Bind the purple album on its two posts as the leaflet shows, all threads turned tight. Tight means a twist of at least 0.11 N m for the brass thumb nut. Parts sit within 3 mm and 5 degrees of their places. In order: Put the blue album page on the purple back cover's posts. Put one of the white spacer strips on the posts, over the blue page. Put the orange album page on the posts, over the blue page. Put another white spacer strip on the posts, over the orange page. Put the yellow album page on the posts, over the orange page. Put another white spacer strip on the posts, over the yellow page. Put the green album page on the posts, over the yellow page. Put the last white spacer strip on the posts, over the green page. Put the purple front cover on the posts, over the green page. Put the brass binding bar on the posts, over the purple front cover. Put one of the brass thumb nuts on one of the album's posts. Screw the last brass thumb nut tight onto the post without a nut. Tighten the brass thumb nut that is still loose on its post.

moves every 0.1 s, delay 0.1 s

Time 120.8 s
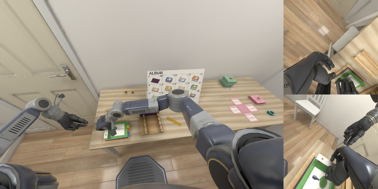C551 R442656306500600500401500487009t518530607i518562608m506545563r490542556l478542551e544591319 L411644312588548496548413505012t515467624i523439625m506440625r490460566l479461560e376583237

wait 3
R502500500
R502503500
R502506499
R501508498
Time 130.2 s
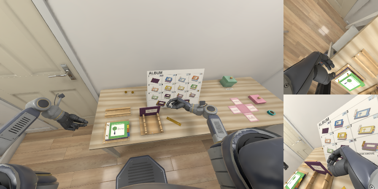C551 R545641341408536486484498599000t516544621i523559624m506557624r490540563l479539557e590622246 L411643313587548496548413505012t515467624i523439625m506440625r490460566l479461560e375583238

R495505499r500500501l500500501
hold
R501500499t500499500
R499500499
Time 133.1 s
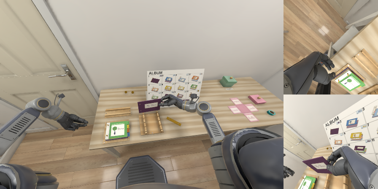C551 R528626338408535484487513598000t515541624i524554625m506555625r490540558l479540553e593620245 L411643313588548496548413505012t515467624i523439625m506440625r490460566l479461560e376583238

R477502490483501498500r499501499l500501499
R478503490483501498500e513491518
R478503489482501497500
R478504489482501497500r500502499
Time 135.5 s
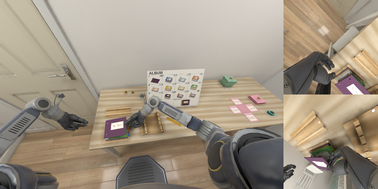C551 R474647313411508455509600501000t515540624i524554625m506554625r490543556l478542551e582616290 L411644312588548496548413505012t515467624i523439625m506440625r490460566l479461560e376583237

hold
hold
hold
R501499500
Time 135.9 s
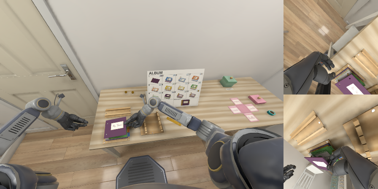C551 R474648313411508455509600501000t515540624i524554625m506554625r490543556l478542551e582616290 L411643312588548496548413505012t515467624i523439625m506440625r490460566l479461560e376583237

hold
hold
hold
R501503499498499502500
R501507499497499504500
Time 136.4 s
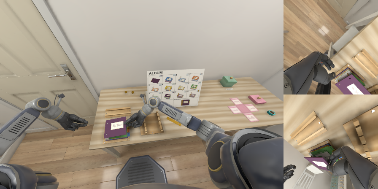C551 R474648313411508455509600501000t515540624i524554625m506554625r490543556l478542551e582616290 L411643312588548496548413505012t515467624i523439625m506440625r490460566l479461560e376583237

R501509499497500504500
R501508499497500503500
R501504499498500502500
hold
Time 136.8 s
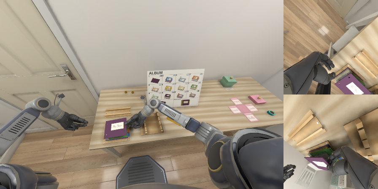C551 R474651313411502454504600496000t515540624i524554625m506554625r490543556l478542551e580618288 L411643312588548496548413505012t515467624i523439625m506440625r490460566l479461560e376583237

hold
R501502499
R501503498
R501502498502500497500
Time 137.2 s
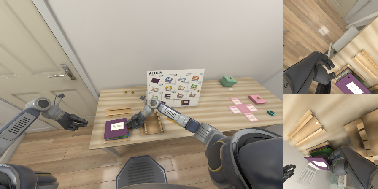C551 R474652313411501454503600496000t515540624i524554625m506554625r490543556l478542551e580618288 L411643312588548496548413505012t515467624i523439625m506440625r490460566l479461560e376583237

R501500499504500493500
R500500500505499490500
R500500500505499490500
R501499499505499489500e500487518
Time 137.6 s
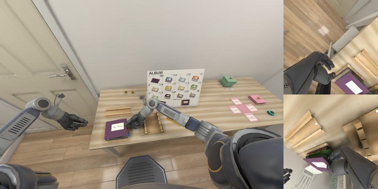C551 R474653313412511454512599501000t515540624i524554625m506554625r490543556l478542551e580616291 L411643312588548496548413505012t515467624i523439625m506440625r490460566l479461560e376583237

R501498499506499488500
R500497499507500487500
R500497499507500488500
R501498499504499493500
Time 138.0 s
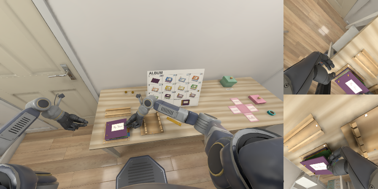C551 R474653313416531455530595510000t515541624i524554625m506555625r490543556l478542551e579610299 L411643312588548496548413505012t515467624i523439625m506440625r490460566l479461560e376583237

hold
hold
hold
hold
hold
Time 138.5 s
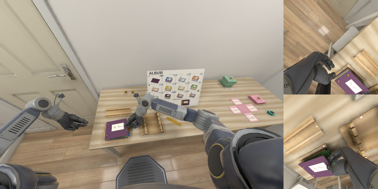C551 R474653313419538455536592513000t515541624i524555625m506555625r490543556l478542551e578608301 L411643312588548496548413505012t515467624i523439625m506440625r490460566l479461560e376583237

R501501499
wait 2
R501499499
hold
Rt502511496i498495498m500495497
R501499499t501504499i499498499m500498499
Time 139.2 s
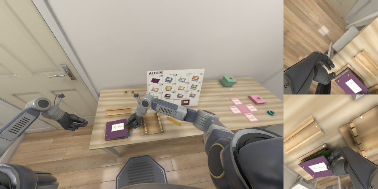C551 R474653313419538455536592513000t515541624i524555625m506555625r490543556l478542551e578608301 L411643312588548496548413505012t515467624i523439625m506440625r490460566l479461560e376583237

Rt500499500i500501500m500501500
Rt500497500i501502500m500502500
R501499499t500496500i500503500m500503500
Rt500496500i500504500m500504500
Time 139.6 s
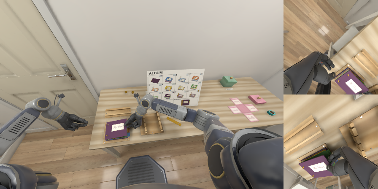C551 R474653313419538455536592513003t515539624i525557625m507557626r490543556l478542551e578608301 L411643312588548496548413505012t515467624i523439625m506440625r490460566l479461560e376583237

hold
Rt500498500
hold
R502498499
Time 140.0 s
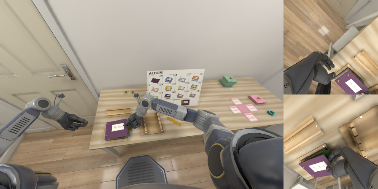C551 R474653313419538455536592513010t515535624i524561625m507561626r490543556l478542551e578608301 L411643312588548496548413505012t515467624i523439625m506440625r490460566l479461560e376583237

R504498499
R506498500
R508499500
R511498500e508497499
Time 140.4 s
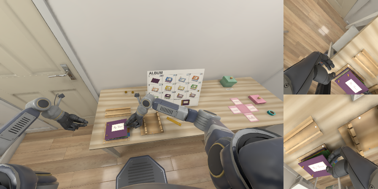C551 R476652313419538455536592513011t515535624i524561625m507561626r490543556l478542551e579608301 L411643312588548496548413505012t515467624i523439625m506440625r490460566l479461560e376583237

R513495500
R516489502
R518484502t500499500i500499500r500498504l501498502
R516477501r500499503l501497503
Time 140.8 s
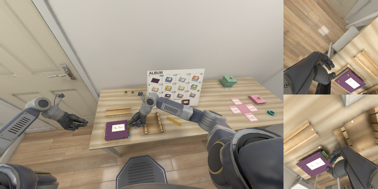C551 R482649314419538455536592513011t515535624i524561625m507561626r490543556l478542551e583607299 L411643312588548496548413505012t515467624i523439625m506440625r490460566l479461560e376582237

R511473500t500499500i499499500r500498507l500498505
R505482500t500499500r500500504
Rr500500504l500500503
R500499499500500500500r500500502
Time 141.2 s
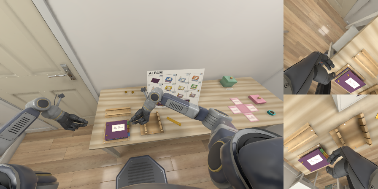C551 R485641314419538455536592513012t515534624i524560625m507561626r490541562l478539556e587604300 L411643312588548496548413505012t515467624i523439625m506440625r490460566l479461560e376582237

Rr500500502l501500502
hold
Ri500501500r500500501
Rt500495501i500507502m499496497l500500501
Rt499481503i498522503m499486485r500499501
Rt499467501i497534501m499482467
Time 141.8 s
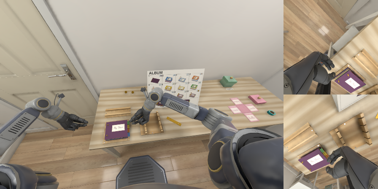C551 R485641314419538455536592513013t515533624i524562626m506560625r490541565l479539559e587604300 L411643312588548496548413505012t515467624i523439625m506440625r490460566l479461560e376582237

Rt500464498i494535496m499488458
Rt501472496i495524495m501496470
Rt501485497i495511497m501500486
Rm501500495
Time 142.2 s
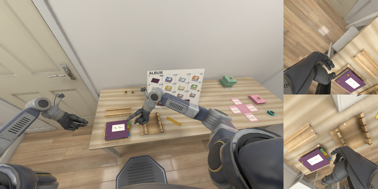C551 R485641314419538455536592513063t515494625i518602625m505542581r490540566l479539559e587604300 L411643312588548496548413505012t515467624i523439625m506440625r490460566l479461560e376582237

Rm500501496
Rm500502497
Re495509494
Re488521486
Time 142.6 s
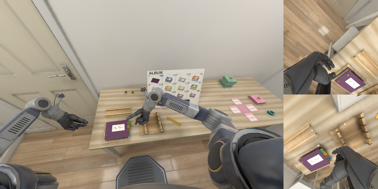C551 R485641314419538455536592513071t515488623i515605624m506543575r490540566l479539559e587604300 L411643312588548496548413505012t515467624i523439625m506440625r490460566l479461560e376582237

Re484526482
Re482525482
Re481522483
Re480520484
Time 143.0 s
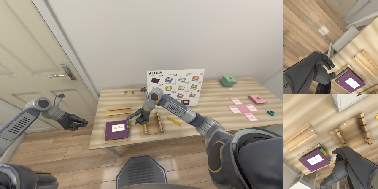C551 R485641314419538455536592513072t515488623i515605624m506544574r490540566l479539559e581614292 L411643312588548496548413505012t515467624i523439625m506440625r490460566l479461560e376583237

Re484514488
hold
hold
R504499500501500499500
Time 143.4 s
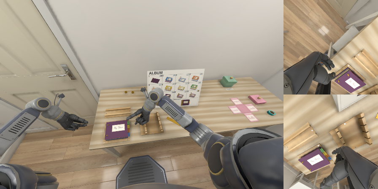C551 R485641314419538455536592513072t515488623i515605624m506544574r490540566l479539559e575621287 L411643312588548496548413505012t515467624i523439625m506440625r490460566l479461560e376583237

R516496502504498496500t500509501i500492501
R528493503508495492500t500511501i500489501
R533492504510493490500t500512501i500486499
R534492505511493490500t500510497i500486491e522484509
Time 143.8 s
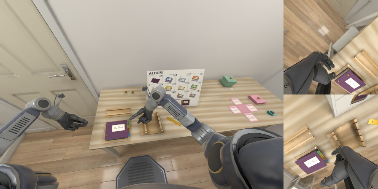C551 R494639316425549455543587523057t515497624i515595625m506544574r490540566l479539559e579618288 L411643312588548496548413505012t515467624i523439625m506440625r490460566l479461560e376583237

R534493504510494490500t500511491i501485483e530475512
R535494504510494489500t501513483i501489485e533469513
R534495504510494489500t501509486i501491492e532466511
R534496503510494490500t501511491i500497498e528471505
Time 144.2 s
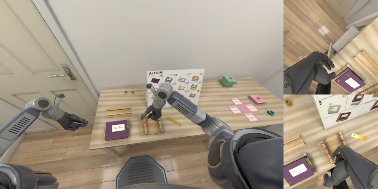C551 R507637318437565458552576539034t516511616i516578609m506544574r490540566l479539559e590609292 L411643312588548496548413505012t515467624i523439625m506440625r490460566l479461560e376583237

R534497503510494490500i500497500e522479498
R533498504510493490500t499501500i500497499m500500499e518484495
R533499504510493490500t499500500i500497500m501500500e517486492
R533502503510494490500t500502499m500500501e517487489
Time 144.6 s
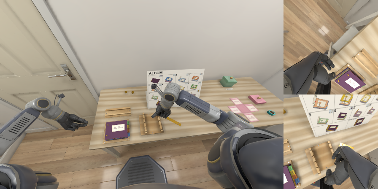C551 R523637320452580464558560555022t517521607i517573607m506544574r490540566l479539559e600599292 L411643312588548496548413505012t515467624i523439625m506440625r490460566l479461560e376583237

R531505503510494490500t500500499i500499500m500500501e517487488
R530507503510494489500t501504499i501495499m500500498r500500499l500501499
R530510502510494489500t500501500i500499500m500500499r500500501l501500500
R529513502511494490500t500504499i500497499m500500498r500500499l501500499
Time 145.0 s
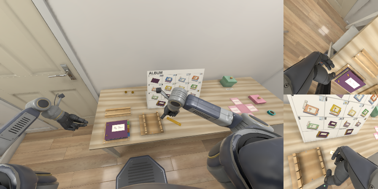C551 R537639323469591473560541569020t516521606i517570607m506544574r490540565l478539559e608593286 L411643312588548496548413505012t515467624i523439625m506440625r490460566l479461560e376583237

R527516502511494490500t500501500i499502500m500500501r500500501l500500501
R526519502510494490500
R526521502510494490500t500499501l500500501
R525522502510494490500i500501501
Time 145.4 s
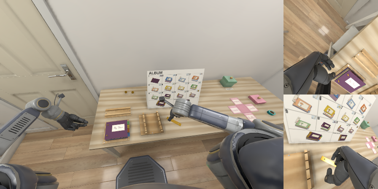C551 R550647325485598486558520579017t517524606i517569607m506544574r490540566l479539559e614590278 L411643313588548496548413505012t515467624i523439625m506440625r490460566l479461560e376583237

R521527501509495491500
R516530500507496493500
R508519500
hold
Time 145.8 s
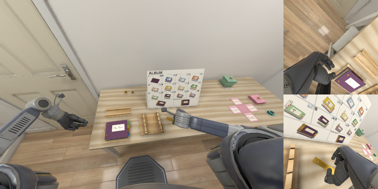C551 R560659326499600499552501585018t516524607i517570608m506544574r490540566l479539560e616589272 L411643313588548496548413505012t515467624i523439625m506440625r490460566l479461560e375583238

R500500499
hold
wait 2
R500499500
hold
